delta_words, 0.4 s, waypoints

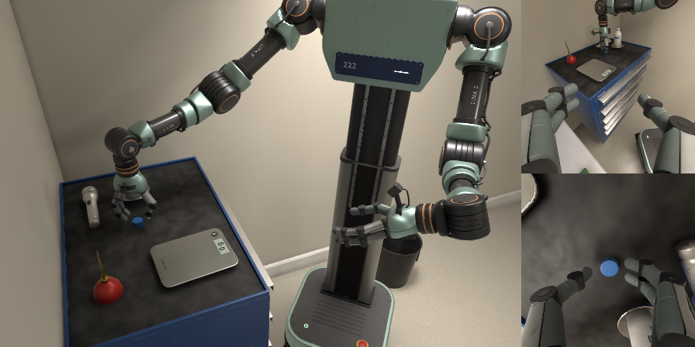R -350 771 948, 0 100 -1, -99 0 12, 45, tips 0 -31 145, 12 31 146, -12 32 146. L 196 596 710, -82 40 40, 46 8 88, 85, tips 0 52 145, 12 -50 146, -12 -50 146. Camera 808, 0 55 83, 100 -1 0

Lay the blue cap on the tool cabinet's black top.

R up 71 away 1 tipaway 0 open 4t500498500i500503500m500502500 L right 0 tipaway 0 open 1t500501500i500500500m500500500
